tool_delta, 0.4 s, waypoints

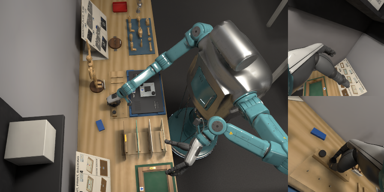R -161 1533 690, 0 100 0, -100 0 -9, 10, tips 15 28 124, 16 63 125, 7 44 68. L 119 982 224, -87 49 4, -1 -11 99, 96, tips 15 12 123, 21 -106 124, 4 -106 125. Base. Camera 1591, 2 90 44, 100 -3 0

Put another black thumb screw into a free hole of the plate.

R490475456500500497490t501512497i502487496m500500496 L500500500500500500500
